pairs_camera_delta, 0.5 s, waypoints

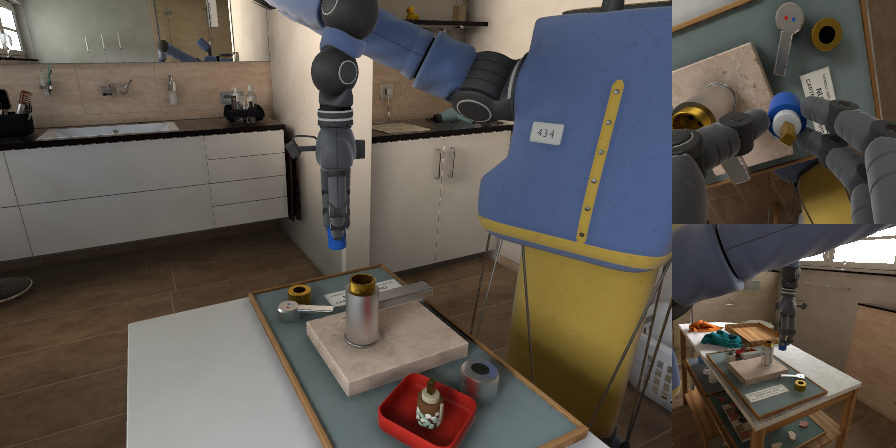R 2 -1 787, 1 93 37, -3 -37 93, 24, tips 0 -24 176, 15 23 178, -15 22 178. Camera 1231, -1 -94 -35

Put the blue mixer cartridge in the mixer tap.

position x=+38 y=+29 z=-96 rotation rx=-1.0 ry=-45.2 rz=-17.9 grip=-14 thumb thumb_x=+0 thumb_y=+20 thumb_z=-8 index index_x=+0 index_y=-15 index_z=-5 middle middle_x=+0 middle_y=-16 middle_z=-6
